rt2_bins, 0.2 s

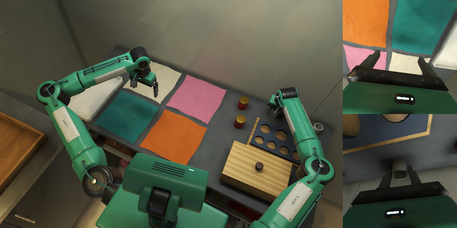R 848 -212 36, 32 0 -95, 0 100 0, 47. L 544 385 186, 0 0 -100, 0 100 0, 110. Base. Camera -57 -93 1132, 48 27 -84, 48 -88 -1

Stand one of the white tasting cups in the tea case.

0 128 128 128 128 129 128 163 128 128 128 128 128 128 0 128 128 128
